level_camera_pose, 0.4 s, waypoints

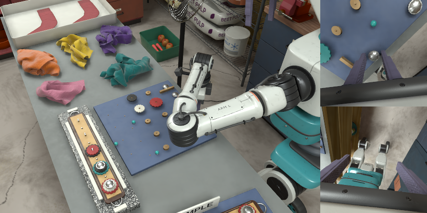R 421 643 1157, 6 95 -31, 83 12 54, 128. L 150 895 857, 0 100 0, 19 0 98, 41. Base. Camera 923, 0 71 71, 100 0 0
R605661539506595469583512554128 L538724464500600500519500598041 B500500500

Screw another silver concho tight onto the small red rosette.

L538724464500600500519500598001
